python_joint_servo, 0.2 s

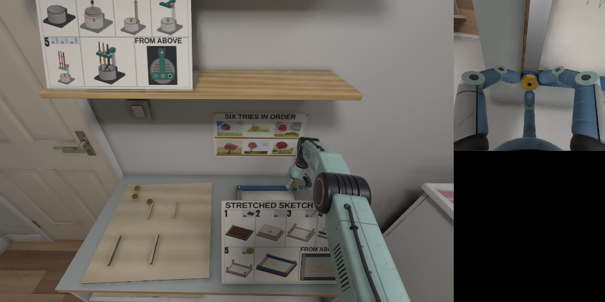R joints 10 73 35 1 66 -77, 684 -119 42, 1 0 -100, 39 92 0, 33, tips 0 -24 133, 21 13 133, -21 12 133. Torso joints 307. Base. Camera 56 211 771, 78 1 -63, 1 -100 0
arm.servo_j([0.167, 1.269, 0.614, 0.016, 1.158, -1.343])
arm.gripper.move(0.033)
arm.move_thumb(0.000, -0.024, 0.133)
arm.move_index(0.021, 0.013, 0.133)
arm.move_middle(-0.021, 0.012, 0.133)
torso.move(0.307)
base.move(0.000, 0.000, 0.000)

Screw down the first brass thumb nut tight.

arm.servo_j([0.164, 1.262, 0.630, 0.010, 1.146, -1.782])
arm.gripper.move(0.032)
